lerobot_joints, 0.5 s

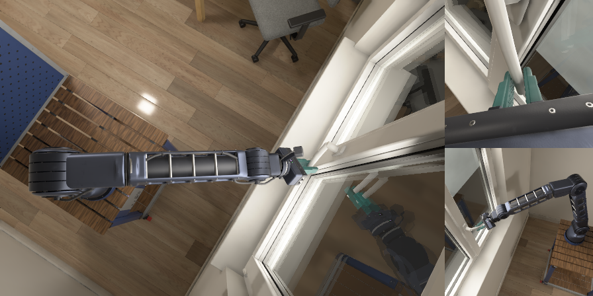R joints -24 17 11 90 -8 15 151, 877 391 1342, 71 47 -52, 70 -52 49, 17. Camera 679 166 2287, -8 14 -99, 85 52 1
{"j1.pos": -24.0, "j2.pos": 16.6, "j3.pos": 10.6, "j4.pos": 90.1, "j5.pos": -8.2, "j6.pos": 15.2, "j7.pos": 150.6, "grip.pos": 15}

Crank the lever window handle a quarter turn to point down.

{"j1.pos": -4.6, "j2.pos": 23.5, "j3.pos": 37.3, "j4.pos": 94.5, "j5.pos": 3.8, "j6.pos": -7.5, "j7.pos": 149.2, "grip.pos": 0}
